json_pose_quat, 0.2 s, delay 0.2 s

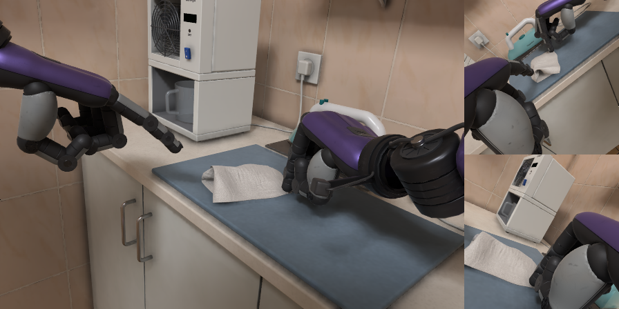R 885 -339 876, 51 31 -80, 80 19 58, 0, tips 37 77 140, 32 72 213, 11 76 130, -17 70 116, -39 68 105. L 751 9 910, 4 -15 -99, -61 78 -15, 49, tips 37 -77 140, 44 -230 191, 10 -76 130, -18 -70 115, -39 -68 104. Camera 169 -255 1204, 93 5 -37, 8 -99 7
{"right": {"position": [0.885, -0.339, 0.876], "rotation": [0.119, 0.567, 0.762, 0.289], "gripper": 0.000, "thumb": [0.037, 0.077, 0.140], "index": [0.032, 0.072, 0.213], "middle": [0.011, 0.076, 0.130], "ring": [-0.017, 0.070, 0.116], "little": [-0.039, 0.068, 0.105]}, "left": {"position": [0.751, 0.009, 0.910], "rotation": [0.004, 0.321, -0.944, 0.078], "gripper": 0.049, "thumb": [0.037, -0.077, 0.140], "index": [0.044, -0.230, 0.191], "middle": [0.010, -0.076, 0.130], "ring": [-0.018, -0.070, 0.115], "little": [-0.039, -0.068, 0.104]}}

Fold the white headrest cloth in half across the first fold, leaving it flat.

{"right": {"position": [0.889, -0.353, 0.894], "rotation": [0.108, 0.566, 0.769, 0.276], "index": [0.030, 0.083, 0.218], "middle": [0.010, 0.076, 0.130], "ring": [-0.018, 0.071, 0.116]}, "left": {"gripper": 0.054, "thumb": [0.037, -0.078, 0.141], "index": [0.046, -0.240, 0.182]}}
